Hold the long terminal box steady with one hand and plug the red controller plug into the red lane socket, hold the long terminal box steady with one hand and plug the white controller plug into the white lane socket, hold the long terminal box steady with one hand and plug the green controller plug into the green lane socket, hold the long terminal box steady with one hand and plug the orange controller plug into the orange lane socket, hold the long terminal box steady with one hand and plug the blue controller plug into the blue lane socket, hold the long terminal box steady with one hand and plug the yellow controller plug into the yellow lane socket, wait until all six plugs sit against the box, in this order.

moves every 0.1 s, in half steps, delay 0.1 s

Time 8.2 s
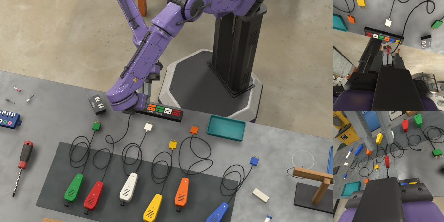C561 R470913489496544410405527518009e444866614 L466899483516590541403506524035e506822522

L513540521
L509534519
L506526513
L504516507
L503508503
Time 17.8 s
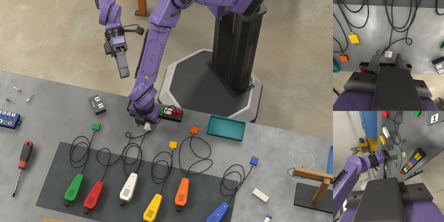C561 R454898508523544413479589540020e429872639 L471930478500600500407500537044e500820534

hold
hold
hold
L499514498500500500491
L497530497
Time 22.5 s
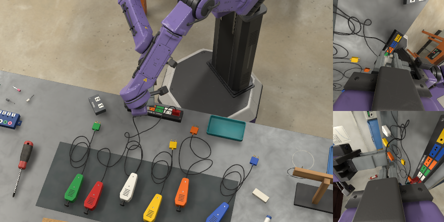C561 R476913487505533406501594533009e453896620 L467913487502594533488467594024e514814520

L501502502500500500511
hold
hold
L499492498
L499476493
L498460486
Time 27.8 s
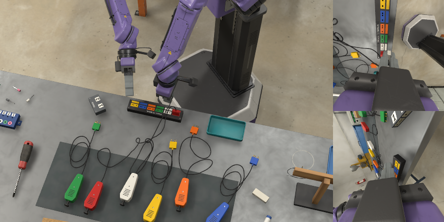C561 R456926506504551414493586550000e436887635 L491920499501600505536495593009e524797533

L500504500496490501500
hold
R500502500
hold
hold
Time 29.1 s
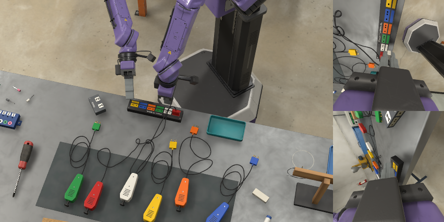C561 R456929505504551414497586551000e438889633 L491923499500600500526500597009e521798535

R500518497502500499500 L498532489
R500514500 L496520483
R500510500 L494510478499500498500
R500510500 L495504476
hold
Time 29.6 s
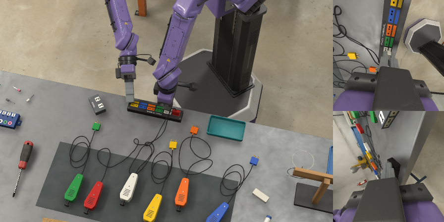C561 R456933503505551414498586551000e439890632 L490929496500600500526500597009e518802530

L496500490
hold
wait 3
L500502497
L500504497501500502500
L500506497
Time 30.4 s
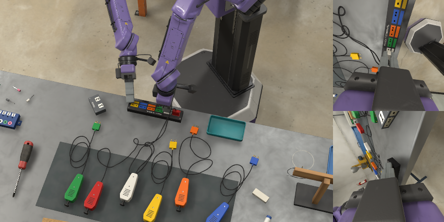C561 R456933503505551414498586551000e440890632 L490929494501600500526500597009e518803529

L502508499
L500510500
L500512500
L502516499
L502518499
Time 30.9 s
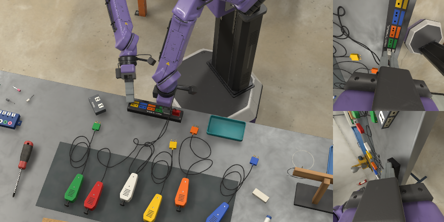C561 R456933503505551414498586551000e440890632 L489930494499600500526500597009e518804528

L502518499
L502520499
L502522499
L502522499
L502524499
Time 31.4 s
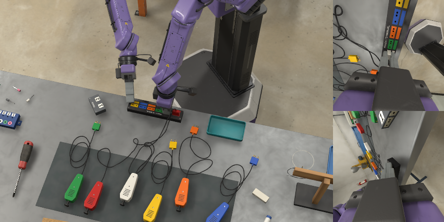C561 R456933504504551414498586551000e440890632 L489932494499600500526500597009e517805527

R499502496500500500500 L500502497500500500500
hold
hold
hold
L501502502
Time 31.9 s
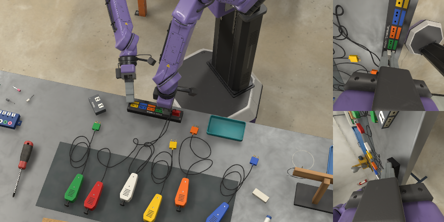C561 R456933503505550414498586550000e440890632 L489932493499600500526500597009e518805527

hold
L501502502500500497515
L501502502500500497514
hold
hold
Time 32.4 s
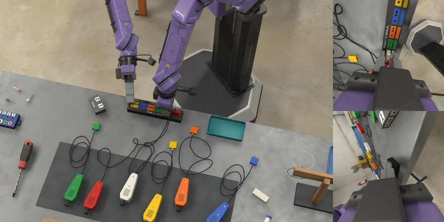C561 R456933503505550414498586550000e440890632 L490932494500600500526500597023e517805527

L500496500
L500482500
R500496503 L496458498
R497474515 L479424497
R496446530500500500514 L454398492500494500500
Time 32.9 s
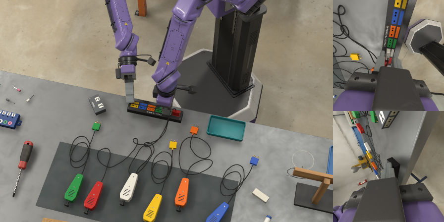C561 R456933503505551414498586551000e440890632 L489928493500600500526500597023e518804528

R491412548497498505507 L413400488498476504500
R490390562495496510508e452456560 L375422481495454507508
R487380570493496514500 L346456475494428511500
R485384571490494516500 L332484471493408514506
R487404561490494516503 L329508468492398518500
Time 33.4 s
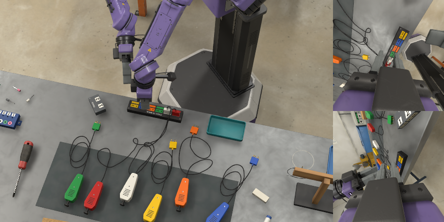C561 R455916513503549413493587548017e432883642 L471912490497600497504503600031e515802538

R490428546492494515500 L332526468490392519507e407598512
R497458527 L339544467490392519500e415614494
L351560465490392519500e426628482
L378574466490392519500e442630479
L410578470489398518500e455622488
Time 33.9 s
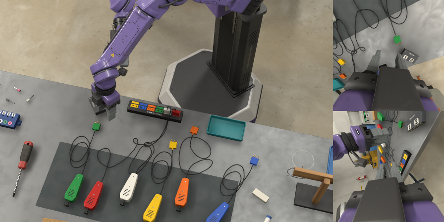C561 R453902522502545411484588544020e427876651 L435919483492599485428505569044e497822539

L446566478490416516500
L474548485492438512500
L491528492494464508500
hold
hold
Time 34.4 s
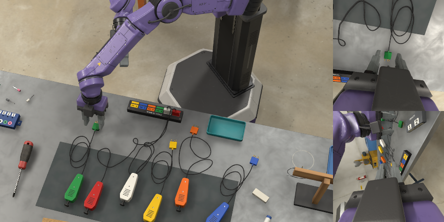C561 R453902522502545411484588544020e427876651 L425930479494597476404500526044e490841537

hold
hold
L500502500500500500491
L499514496
L499530493500498500500
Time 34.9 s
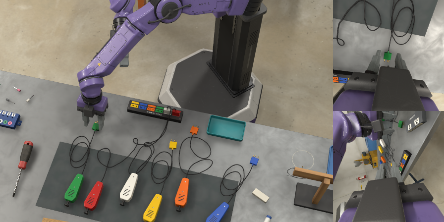C561 R453902522502545411484588544020e427876651 L425930479493597476403500525043e490841538

L499540493
L499542496
L499532496
L499522498
L500512500
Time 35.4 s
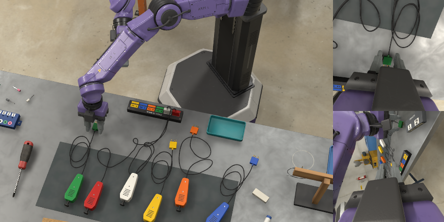C561 R453902522502545411484588544020e427876651 L425937478494597476403500524035e490847536

hold
hold
hold
L500500500500500500465
hold
hold
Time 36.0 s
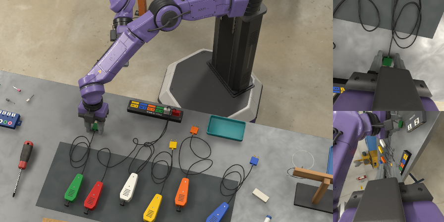C561 R453902522502545411484588544020e427876651 L425939478494597476403500524025e490848535

hold
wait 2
R503498492499504498500 L501482502
R508496482497508497500 L505462503501506502500
R517494467495514494500 L514434504507524502500
R524494455492518491500e526542454 L529412506514546504500
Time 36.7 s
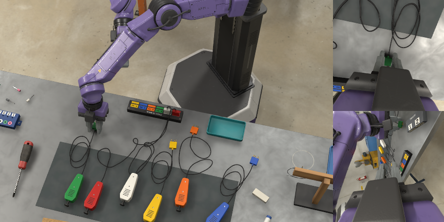C561 R453902521501544410485589544020e427877650 L425936478493597476403499525024e490846536

R527494445490520488500e534548444 L545400512522568504500
R527494440491522487500e540546439 L555398518528586505500
R523496438491522487500 L568404523532596507500
R522498436490522488500 L576410527533598508500
R516502436490522488500 L582422530533600508500
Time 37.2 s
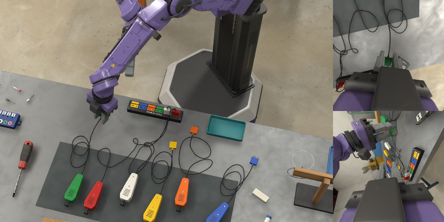C561 R458901511493540409497592540020e434885639 L432919480484598492421492560024e500823529

R512506437490522488500 L582438530531598508500
R503510436492520491500 L565464529527584506500
R499514438493514492500 L545488524522564504500
R494516441496508495500 L524502516514540501500
R491518447e538506459
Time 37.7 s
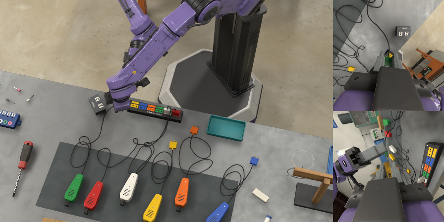C561 R460902498482535408510594534020e444890626 L448906485484596524474473593024e516815516

R490516455 L504502502503508500500
R493514464
R495510476
R496506483
R496504490
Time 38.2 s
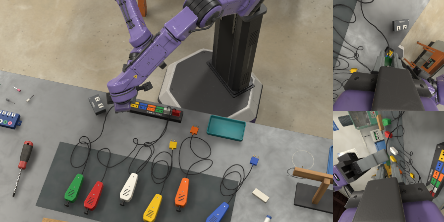C561 R459906487481534408512594532020e450890619 L450907487487594530487468594024e517816514

R499500496500500500480
hold
hold
hold
hold
hold
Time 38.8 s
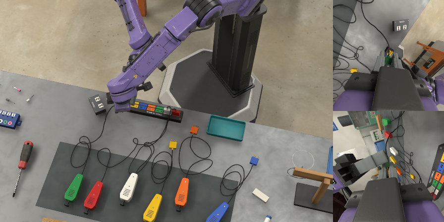C561 R458906486481535408512594533009e451890618 L450907487487594530487468594024e517816514

L498502501500500500515
L500502500500500500511
L500500500
hold
L502490499
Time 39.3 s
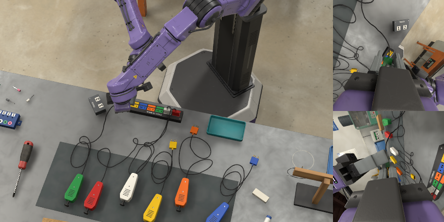C561 R458906486480534408512594533009e451890618 L450907486487594530487468594035e517816514

L503476495
L505460488
L507448483
R503500500499498508500 L508448485501508502500
R504502502500494521500 L511458488502524506500
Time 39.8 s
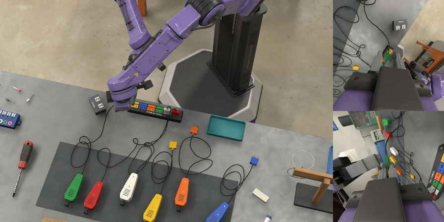C561 R458906486480534408512594533009e451890618 L451900484487594530487468594035e519814514

R510504502499484541500 L515470493508548512500
R517506504500476564500 L519484494511576519500e511530467
R522508504500468582500 L524492495515598524500
R525510505501466592500e482484507 L529496496515612527500
R524510506499464596500e482482507 L534498497516616528500
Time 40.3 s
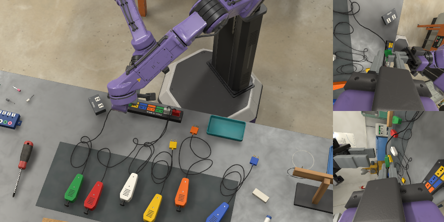C561 R461907486482526405470590531009e448888619 L454895483493591541533463587035e522817509

R527510506499462596500e484480506 L537498497516616528500
R528510508499462596500e483476504 L537500497516616528500
R528512508499464596500 L538504498516614528500
R525512507499468588500 L535510501514602525500
R519510507499474569500 L531518505511582519500
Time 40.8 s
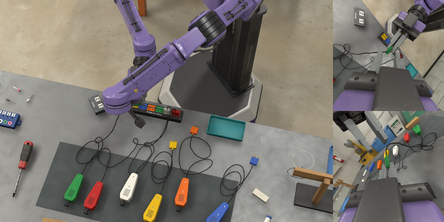C561 R466909487493517402413548514009e445884620 L462895482514586549592470527035e521827503

R514506504501482547500 L525526513509556513500
L518536521505530506500
R503500500 L515540524503512503491
L513540524
L510532518
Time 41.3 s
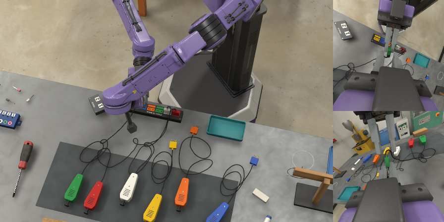C561 R468910488499516401403523505009e443880619 L466901485523585547597477495026e521829502

L507524515
L505516509
hold
L501504502500500500474
hold
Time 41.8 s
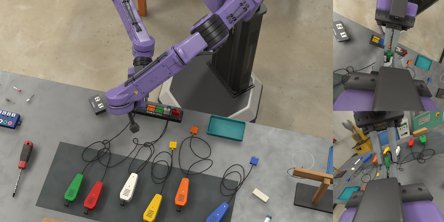C561 R468910488499516401403523505009e443880619 L467906488522585547597477495025e523829501

hold
L498500501
hold
hold
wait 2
R501498502498500501521
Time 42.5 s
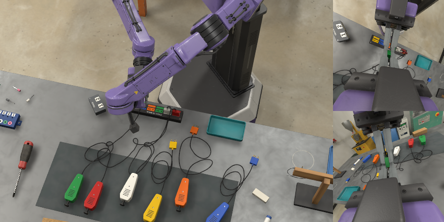C561 R468910488499516401403523505009e443880619 L467906488523585547597477495009e523829501

hold
R500500500
hold
R500500503 L500498500
R499498511 L502490499
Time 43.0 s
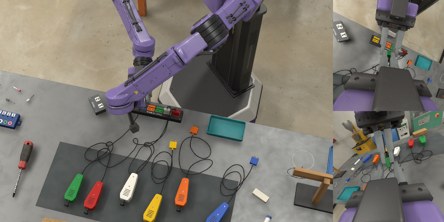C561 R468910488499515401403523505030e443880619 L467906488522585547597477495009e523829501

R500496524502500499500 L507484502497498500500
R495494544500500494500 L523486514496492498500
R490492562503506485493e463496548 L537494531490480498500
R479496574507518457500e459498559 L547506542480458496500
R462504575515532429487e463504561 L552518542469436492500
